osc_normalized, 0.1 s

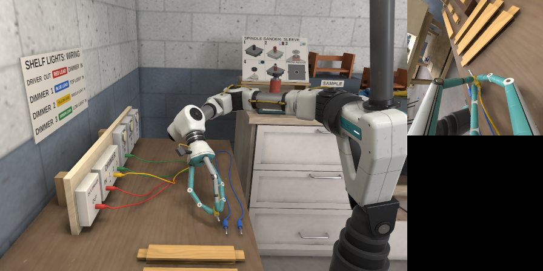R 487 62 56, -28 69 -67, 24 -62 -74, 11, tips 0 -10 198, 12 4 199, -12 5 199. Base. Camera 542 757 529, -2 -94 -35, -100 1 3

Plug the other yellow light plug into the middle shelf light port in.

[0.012, -0.031, 0.020, -0.006, -0.009, -0.028, 1.00, 0.000, 0.000, 0.000, 0.000, 0.000, 0.000, 0.000, 0.000, 0.000, 0.000, 0.000, 0.000]
